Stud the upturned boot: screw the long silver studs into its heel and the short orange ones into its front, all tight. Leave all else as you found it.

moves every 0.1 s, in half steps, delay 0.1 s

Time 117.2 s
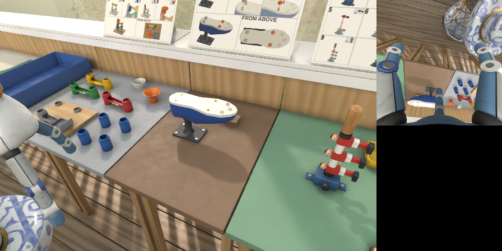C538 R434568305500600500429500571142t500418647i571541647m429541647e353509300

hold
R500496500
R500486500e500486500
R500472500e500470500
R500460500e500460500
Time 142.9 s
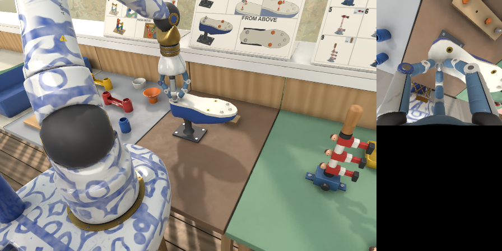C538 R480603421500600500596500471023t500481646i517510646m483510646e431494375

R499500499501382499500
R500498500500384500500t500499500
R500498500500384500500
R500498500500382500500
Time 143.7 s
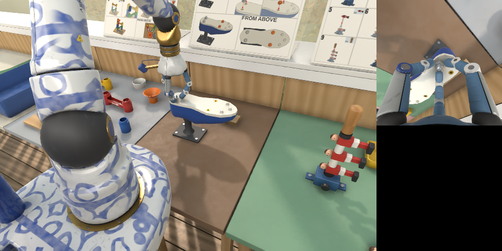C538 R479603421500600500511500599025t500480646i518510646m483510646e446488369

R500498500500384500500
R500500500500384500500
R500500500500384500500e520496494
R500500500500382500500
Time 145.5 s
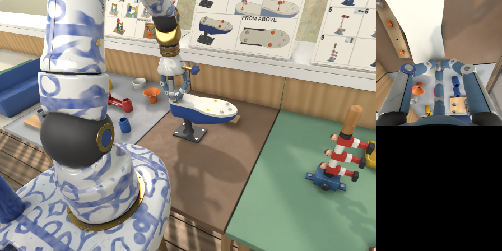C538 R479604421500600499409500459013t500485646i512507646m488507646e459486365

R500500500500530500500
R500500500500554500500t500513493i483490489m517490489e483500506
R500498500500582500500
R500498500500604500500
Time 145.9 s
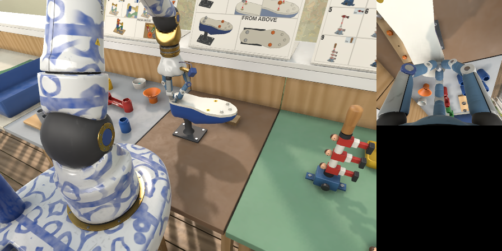C538 R479604421500600500401500487011t500486645i512506646m489507646e456486366

R500500500499614501500
R500498500499616501500
R500498500500616500500e472504509
R500498500500614500500
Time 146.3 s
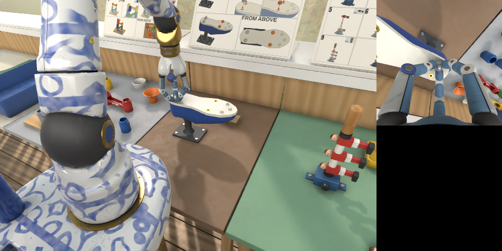C538 R479604421499600500425500566011t500486645i512506646m489507646e451487367

R500498500500616500500
R500500500499618501500
R499500499499616501500e469506512
R500498500500614500500
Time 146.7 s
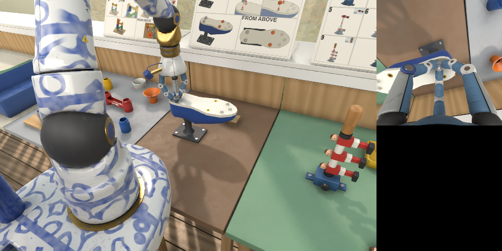C538 R479604421499600500501500600011t500486645i512506646m489507646e445488370

R500498500500614500500
R500500500499614501500
R499500501499614501500e465512513
R499500501500614500500
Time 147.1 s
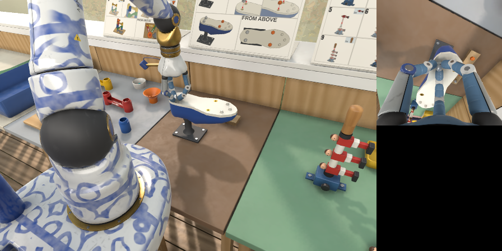C538 R480604421500600500577500564011t500486645i512506646m489507646e439490372

R497500500500614500500
R499500501500616500500e461518517
R499500501499616501500
R499500501499614501500
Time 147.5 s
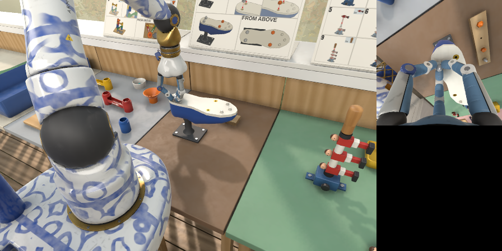C538 R480604421500600500599500484011t500486645i511507646m489507646e431494376

R499500501500614500500e459528519
R499500501499616499500
R499500501497616500500
R499500501499610501500
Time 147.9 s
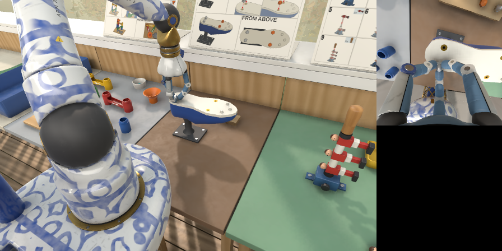C538 R480604421501600500552499415011t500487645i512507646m489507646e423500380

R499500501500594500500t500512494m517488489
R500500500500570500500t500509496i487492493m513491492e476526513
R501498501500540500500t500503499i495497498m504497498
Rt500499500i500501500m500501500
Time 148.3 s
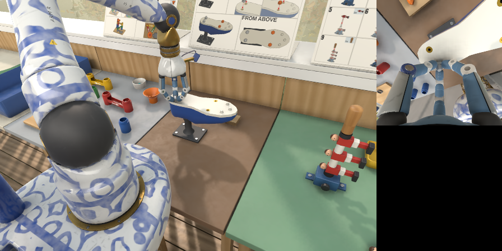C538 R480604421500600500492500400012t500486646i512507646m489507646e418505382

R500496500500486500500i501500500m499501500
R500496500500458500500t500498499i501500499m499500499
R500498500500426500500t500497500i501500499m498500499
R500500500500398500500i502501499m498501500
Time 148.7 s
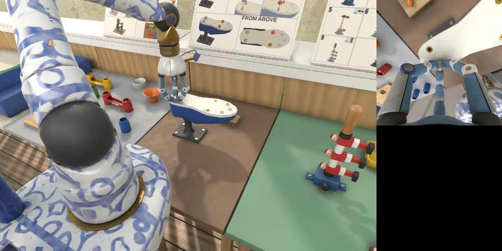C538 R480603421501600500511500401016t500485645i514509646m487509646e420502380

R501500499501386499500m498501500
R501498499501382499500
R500498500501382499500e535474481
R500500500500384500500t500499500i501500500m498501500
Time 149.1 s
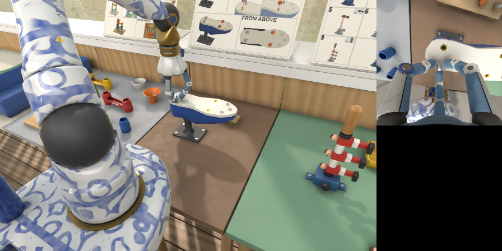C538 R480603421501600500575500434020t500483646i516510646m485509646e427496377

R500500500500382500500t500498501i501500501
R500498500501382501500t500498501i501500501
R500498500501382501500t500498501
R500498500501384499500i501500500e531486486
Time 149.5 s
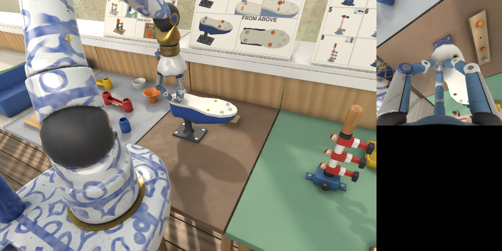C538 R479603421500600500597500526023t500481646i517510647m483510646e437491372

R500500500501382499500m499500501
R499500499500382500500
R501498499500382500500
R501498499501384499500
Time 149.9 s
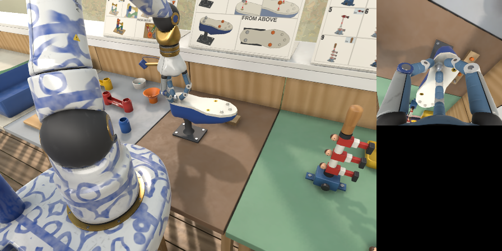C538 R479603421500600500541500591025t500480647i518510646m482510647e444488369

R500500500501384499500
R500500500500382500500e523496494
R500500500500384500500
R500500500500386500500
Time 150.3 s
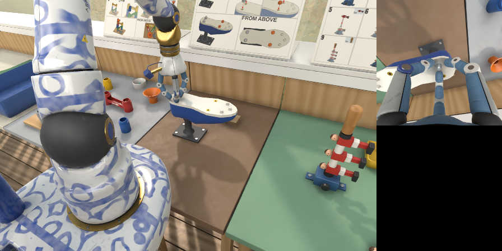C538 R479603421500600500457500590025t500480647i518510646m482510647e450487367

R501498499500382500500
R500500500501382499500
R499502499501384499500
R499502499500388500500
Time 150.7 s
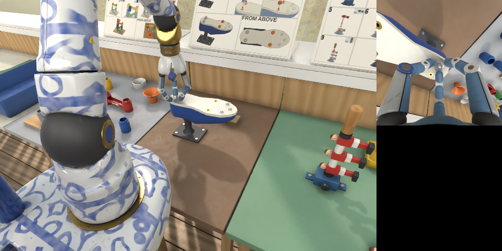C538 R479604421500600500403500524025t500480647i518510646m482510647e455486365

R500502500500406500500e513500498
R500502500500428500500t500503500i498499500m503498500
R500502500500458500500t500505500i496498500m505497500
R501500499500484500500t500505500i496498500m505497500
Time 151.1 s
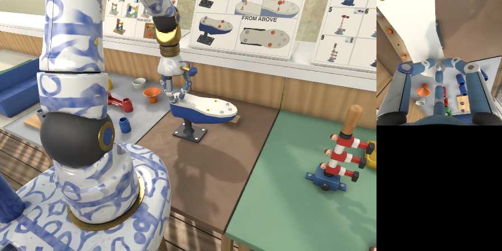C538 R479604421500600499407499462023t500481647i517509647m483510647e458486365

Rt500505500i496498500m505497499
Rt500503500i496498500m505497499
R500500500t500500499i496498500m501499499
Rt500503499i499499499m502499499
Rt500508496i492496495m509495495
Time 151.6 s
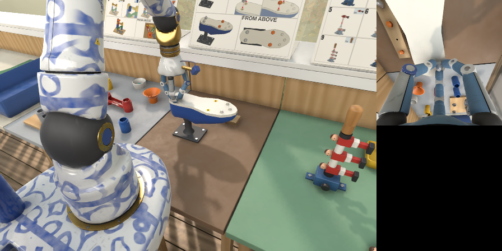C538 R479604421500600499409499459014t500484647i513507647m487508647e458486365

R500500500500502500500t500513494i487493491m515491491
R500500500500508500500i487493492
R500498500500530500500
R500498500500554500500i488493493m513492492
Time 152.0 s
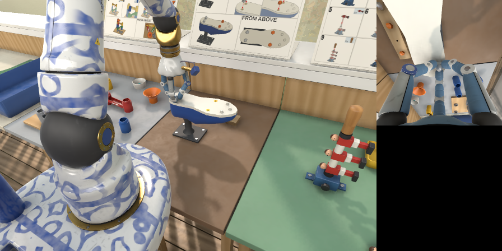C538 R479604421500600499405499468012t500486646i512507646m488507646e458486365

R500498500500582500500
R500498500500604500500t500513494i486492492m515490491
R500498500500614500500t500514493i484491490m517489489
R500498500500614500500t500515492i482490489m519488488e472504509
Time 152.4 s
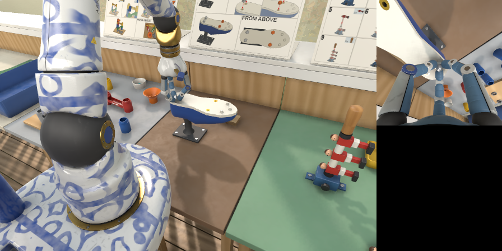C538 R479604421500600500407500538011t500486646i512507646m488507646e454486366

R500498500499616501500
R500498500499616501500
R500498500500616500500
R500498500500614500500
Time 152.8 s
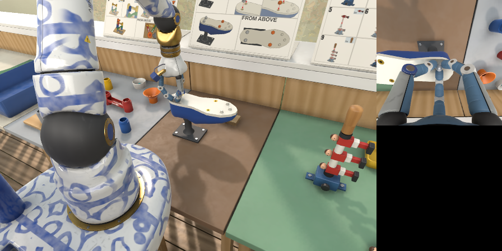C538 R479604421500600500468500595011t500486646i512507646m489507646e448487368

R500498500500616500500e469506512
R500498500499616501500
R499498501500614500500
R500500500500614500500e466512512
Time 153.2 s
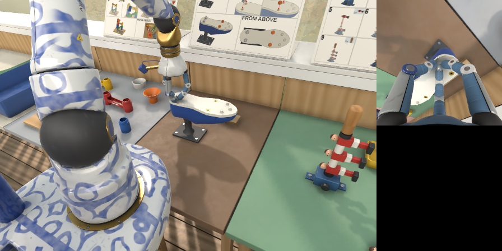C538 R480604421500600500552500586011t500486646i512507646m488507646e442489371

R500500500500616500500
R499498501499616501500
R500498500499616501500
R500500500500614500500e461518517
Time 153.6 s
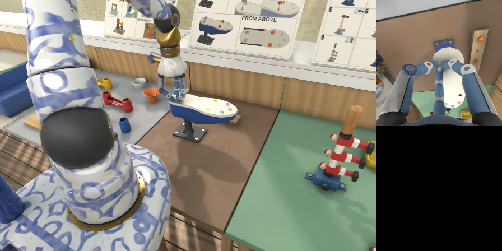C538 R480604421500600500599500516011t500486646i511507646m488507646e435492374

R499500501500614500500
R499500501500614500500
R499500501500616500500e461528517
R499500501499616501500
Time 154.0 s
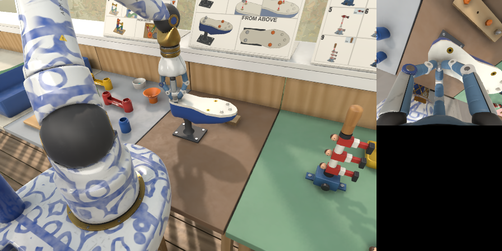C538 R480604421500600500583500444011t500487646i511507646m488507646e429495377

R500500500499616501500
R500500500497612500500e462536522
R500500500499592499500
R499500501500570500500t500511495i487492492m514490491
